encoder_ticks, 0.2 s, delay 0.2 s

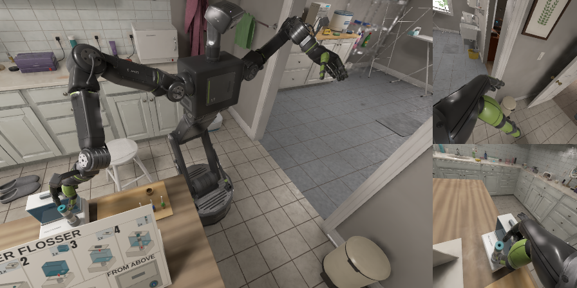R joints 3 121 -48 100 -106 66 -16, 222 -724 162, 24 -35 -91, -82 -58 1, 17, tips 15 25 124, 15 69 125, 7 44 70, -10 41 63, -21 39 56. L joints -3 123 41 127 80 -80 145, 442 296 477, 73 -28 -62, -33 -94 3, 96, tips 15 12 123, 21 -106 124, 4 -106 125, -13 -107 122, -28 -104 102. Torso joints 462. Base. Camera 753 -555 781, -55 48 -69, 59 80 8
2083,3427,1507,3186,841,2794,1865,17,15,25,124,15,69,125,7,44,70,-10,41,63,-21,39,56,2009,3445,2516,3490,2961,1133,3694,96,15,12,123,21,-106,124,4,-106,125,-13,-107,122,-28,-104,102,462,0,0,2048

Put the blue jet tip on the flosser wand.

2120,3501,1501,3310,838,2793,1878,17,15,25,124,15,68,125,7,44,72,-10,41,66,-21,39,58,2009,3445,2516,3490,2961,1133,3694,96,15,12,123,21,-106,124,4,-106,125,-13,-107,122,-28,-104,102,462,0,0,2048
